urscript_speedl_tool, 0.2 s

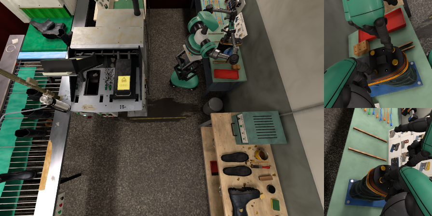R 818 1350 1293, -7 98 -18, 36 19 92, 73, tips 15 -13 123, 13 106 123, 6 44 74, -10 40 66, -21 39 60. L 876 1346 1435, -6 98 21, -31 -22 92, 70, tips 15 12 123, 14 -102 125, 6 -44 75, -10 -41 66, -21 -39 60. Base. Camera 2448, 1 96 27, 100 -1 0

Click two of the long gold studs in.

speedl(in_tool([0.000, 0.000, 0.000, 0.00, 0.00, 0.00]), a=5) # right
rq_move(63) # right
set_thumb([0.000, 0.000, 0.000]) # right
set_index([0.000, 0.000, 0.000]) # right
set_middle([0.000, 0.000, 0.000]) # right
set_ring([0.000, 0.000, 0.000]) # right
set_little([0.000, 0.000, 0.000]) # right
speedl(in_tool([0.002, -0.003, 0.016, 0.00, 0.00, 0.00]), a=5) # left
rq_move(62) # left
set_thumb([0.000, 0.000, 0.000]) # left
set_index([0.001, -0.006, -0.003]) # left
set_middle([0.000, 0.000, 0.000]) # left
set_ring([0.000, 0.000, 0.000]) # left
set_little([0.000, 0.000, 0.000]) # left
set_base([0.000, 0.000, 0.00])
